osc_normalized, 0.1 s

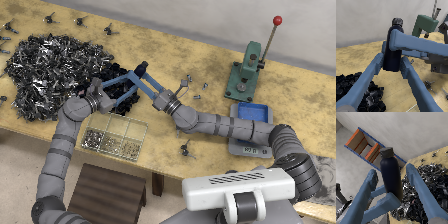R 652 -81 975, 94 32 16, 33 -63 -70, 62. L 643 -51 950, 18 -94 -28, -98 -18 -2, 34. Camera -55 242 2303, 36 -24 -90, -50 -87 3

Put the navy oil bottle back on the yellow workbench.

[-0.011, -0.005, 0.000, 0.000, 0.000, 0.000, 0.00, 0.000, 0.000, 0.000, 0.000, 0.000, 0.000, 0.61]
